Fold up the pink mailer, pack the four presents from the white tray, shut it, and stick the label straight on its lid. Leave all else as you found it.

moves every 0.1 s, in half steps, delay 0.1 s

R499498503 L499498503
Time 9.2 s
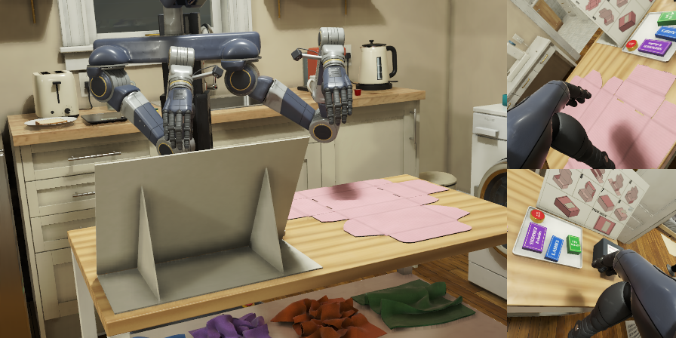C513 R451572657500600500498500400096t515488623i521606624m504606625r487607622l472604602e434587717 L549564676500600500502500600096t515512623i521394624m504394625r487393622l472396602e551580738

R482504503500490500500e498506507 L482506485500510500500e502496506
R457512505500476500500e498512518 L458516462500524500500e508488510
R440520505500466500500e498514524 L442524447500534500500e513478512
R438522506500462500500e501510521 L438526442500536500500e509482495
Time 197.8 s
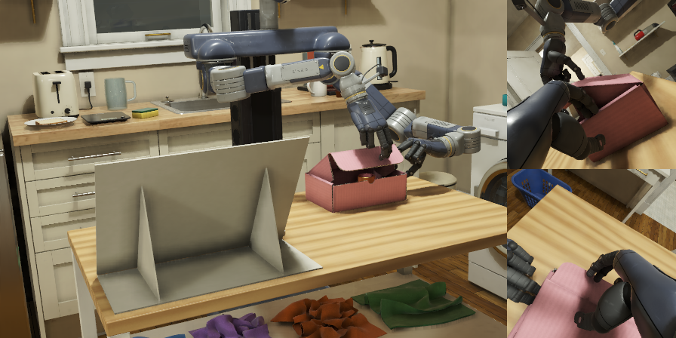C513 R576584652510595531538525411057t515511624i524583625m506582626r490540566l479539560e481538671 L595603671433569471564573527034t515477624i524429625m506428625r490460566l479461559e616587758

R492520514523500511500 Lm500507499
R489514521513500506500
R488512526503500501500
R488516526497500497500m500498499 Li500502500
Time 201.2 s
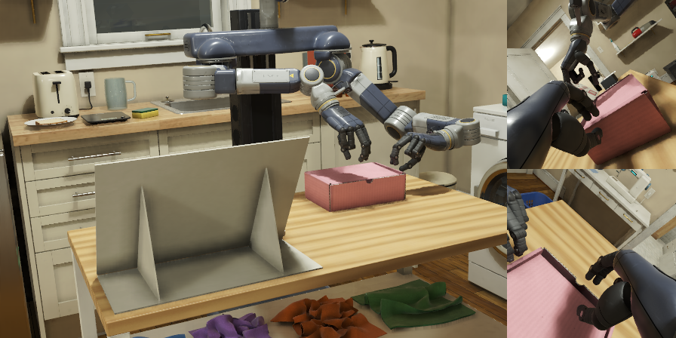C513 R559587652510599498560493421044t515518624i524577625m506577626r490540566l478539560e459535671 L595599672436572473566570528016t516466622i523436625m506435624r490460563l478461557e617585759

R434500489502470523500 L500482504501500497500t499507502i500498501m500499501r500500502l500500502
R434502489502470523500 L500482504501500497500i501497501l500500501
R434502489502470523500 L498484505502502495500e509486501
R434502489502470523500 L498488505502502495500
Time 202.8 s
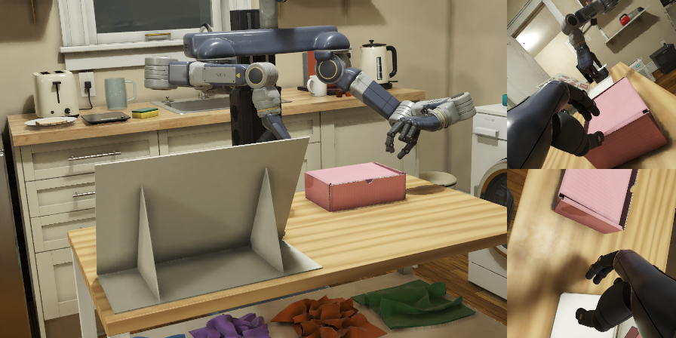C513 R499590640450585483586551498047t515516624i524577625m506578626r490540566l479539560e432528680 L594590675448583479577556531023t515472625i524435625m506434625r490460566l478461559e622581761

R433504491502470523500e488488509 L494492507502500495500
R433504491502472523500e490488508 L496492506502500495500
R435502492501472521500e488492509 L496490506502502493500
R433504491501470521500 L494490507502502493500
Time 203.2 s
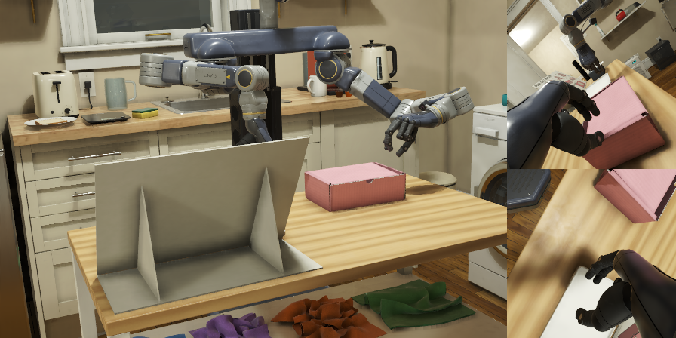C513 R486591638442577474576563515047t515516624i524577625m506578626r490540566l479539560e430526681 L593589676451585480579553531023t515472625i524435625m506434625r490460566l478461559e622580762

R433504491502470523500e484512508 L494492507502500495500
R433504493502470523500e482518509 L496492506502500495500
R435504492501470521500e480504514 L496492506502500495500
R433504491501472521500 L496492506502500493500
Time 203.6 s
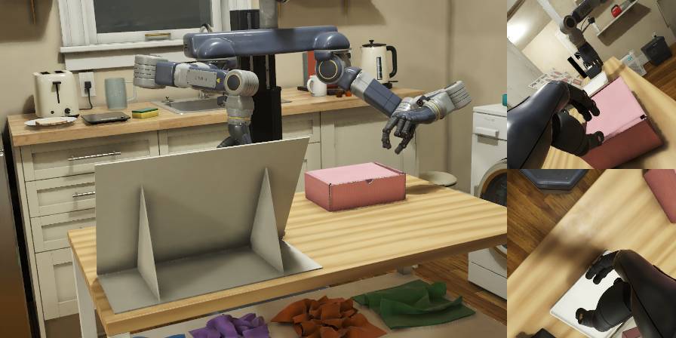C513 R471591635437567461560574531047t515516624i524577625m506578626r490540566l479539560e425528684 L592587677455588482582548531023t515472625i524435625m506434625r490460566l478461559e623579762

R431502492500472523500 L496490506502500493500
R431502494502470523500 L496490506502500495500
R433504493501470521500e480488520 L494492507502502495500
R433504491501472521500e482486520 L494492507502502495500
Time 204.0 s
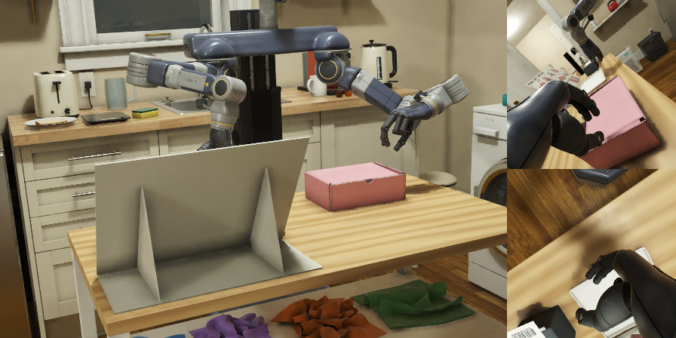C513 R456592632437557447538582543047t515516624i524577625m506578626r490540566l479539560e420526689 L591586678459590484584544532023t515472625i524435625m506434625r490460566l478461559e624578762

R433502491502472523500e479486523 L495492504502500493500
R431504492502470523500e479494523 L496492506502500493500
R431504494501470521500e470512528 L496492506502500495500
R431504494501472521500e467518532 L496492506502502495500
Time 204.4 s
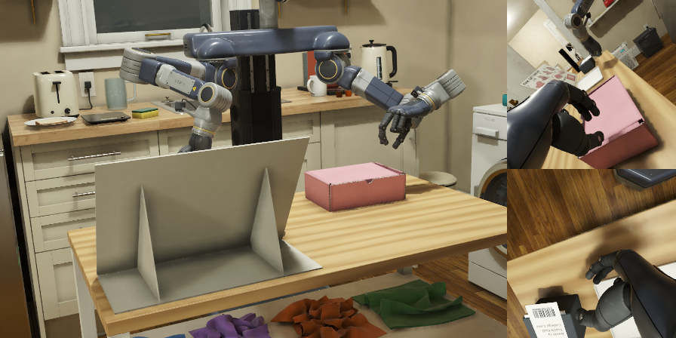C513 R441593629442548434514585550047t515516624i524577625m506578626r490540566l479539560e415524694 L590584679464592486586539532023t515472625i524435625m506434625r490460566l478461559e625576761

R431504492501472521500e471508532 L494492507502502493500
R435502492501472521500e479494529 L496492506502500495500
R462500495500482513500 L497494503501500497500
R489498500
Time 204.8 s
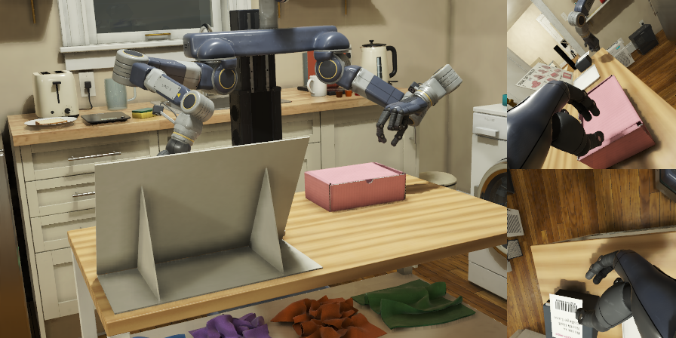C513 R426593627450541423489585552047t515516624i524577625m506578626r490540566l479539560e408525701 L589583679467594488588535533023t515472625i524435625m506434625r490460566l478461559e626574761

L501500502
hold
hold
hold
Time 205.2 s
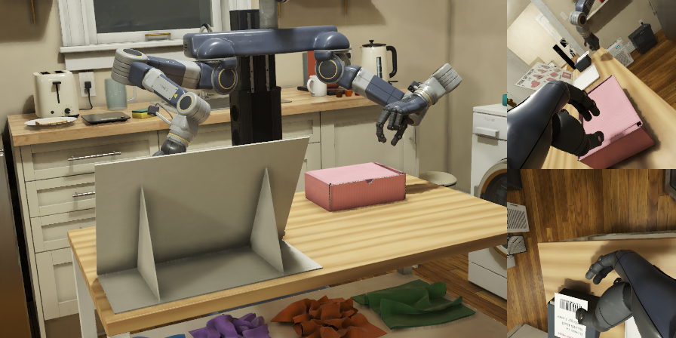C513 R425593626452540422486585552047t515516624i524577625m506578626r490540566l479539560e408525702 L589583679468594488588535532023t515472625i524435625m506434625r490460566l478461559e626574761

R490508485t500506500i500495500m500494500
R481520467
R480522465i500495500m500494500
R482516470t500501500i500499500m500499500
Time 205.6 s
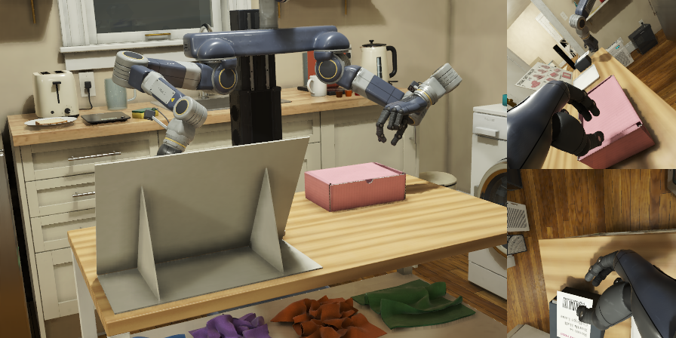C513 R423596621452540422487585552038t515520624i524573625m506573626r490540566l479539560e408527701 L589582680468594488588535532023t515472625i524435625m506434625r490460566l478461559e626574761

R484512474t501510498i499495499m500494498r500500499l500500499
R485512478t500502500i500498500m500498500r501500500l500499500
R485512478t500509498i500495499m500495498r500500499l500500499
R486510480t501518495i499490498m500491497r500500497l500500497
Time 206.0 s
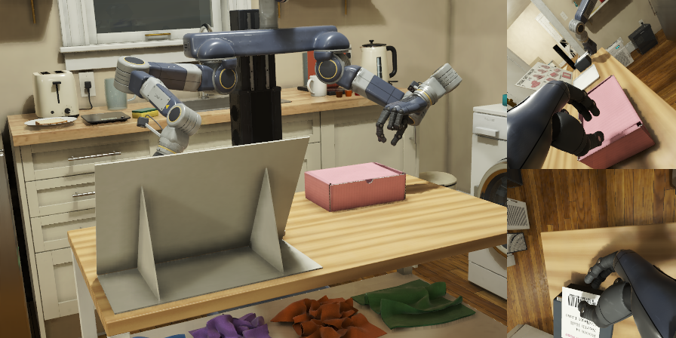C513 R419599615452540422487585552029t516526624i523570625m506569625r490540566l479539560e410530698 L589582680468594488588535532023t515472625i524435625m506434625r490460566l478461559e626574761

R491506488t500498501i500501501m500502501r499500500l501500500
R497500497m500505502r500500501l500500501
Ri501506501
hold
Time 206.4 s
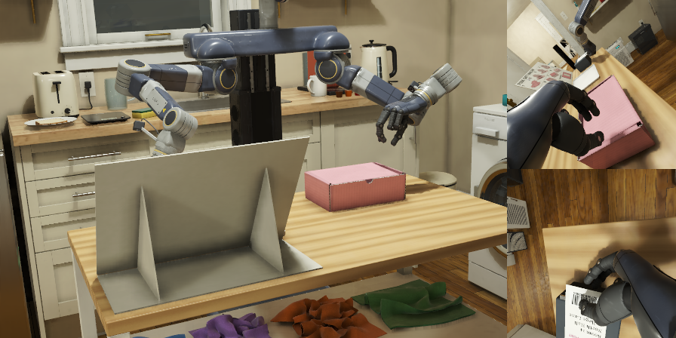C513 R417601613452540422487585552027t515527624i523569626m506569625r490540565l479539559e411532697 L589583679468594488588535532023t515472625i524435625m506434625r490460566l478461559e626574761

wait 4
R501498504
hold
R501498502
hold
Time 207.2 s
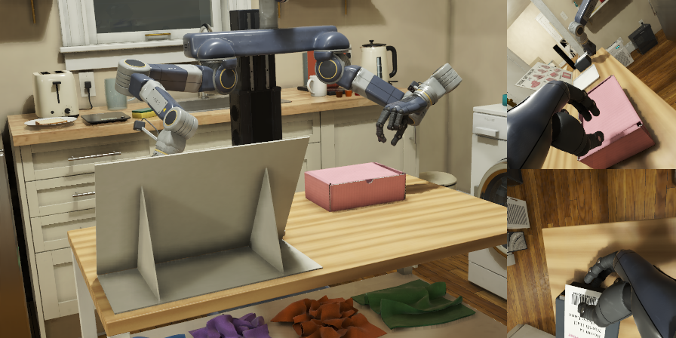C513 R418601613452540422486585551031t515524625i524570625m506570625r490540566l478539559e410532697 L589583680468594488588535532023t515472625i524435625m506434625r490460566l478461559e626574761

Rt500507500i500496500m500495500
hold
Rt500506500i500496500m500495500
Rt500506500i500496500m500495500
Rt500505500i500496500m500495500
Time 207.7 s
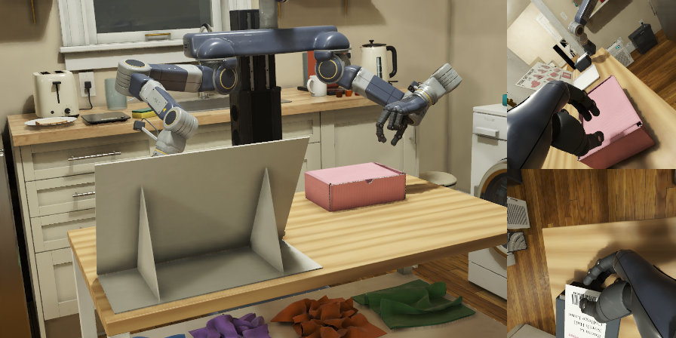C513 R418601613452540422487585551019t515531625i524565625m506565625r490540566l478539559e411532697 L589583680468594488588535532023t515472625i524435625m506434625r490460566l478461559e626574761

Rt500505500i500496500m500495500
Rt500505500i500495500m500495500
Rt499505500i500495500m500495500
Rt499505500i500495500m500495500
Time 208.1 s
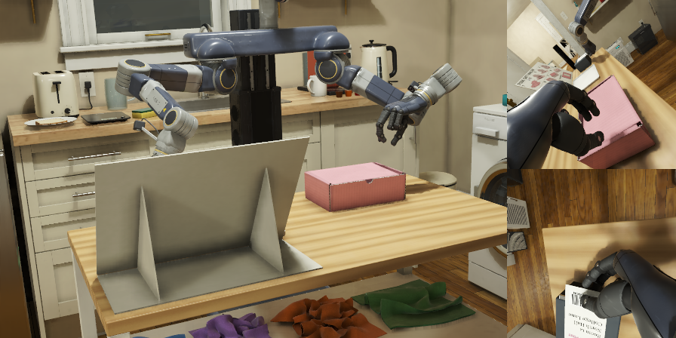C513 R418601613452540422487585551007t516537625i524560625m506558626r490540566l478539559e411532697 L589583680468594488588535532023t515472625i524435625m506434625r490460566l478461559e626574761

Rt500505500i500495500m500494500
Rt500502499i500498500m500494500
Rt501516494i498493498m500495497r500500499l501500499
R500490500t503530485i497487493m499490492r500500497l501500497
